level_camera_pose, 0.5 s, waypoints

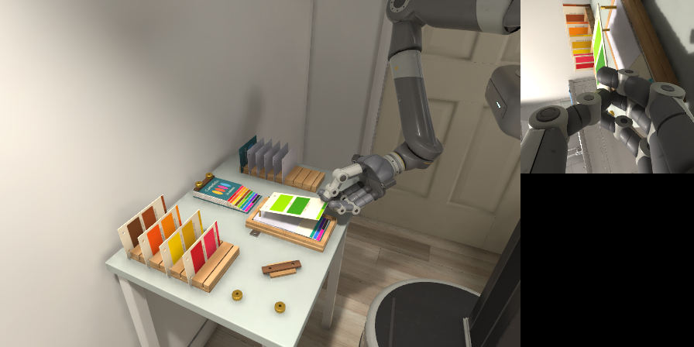R 173 509 695, -89 33 -32, 35 94 1, 0, tips 0 -6 174, 30 -3 173, 0 12 179, -30 -1 173. Base. Camera 599, 0 53 85, 100 1 0
R543627424411533468535594501000t500500500i500500500m500500500r500500500 B500500500

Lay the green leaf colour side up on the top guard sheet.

R539629426411533468535594502000t500513493m500478490r500501500
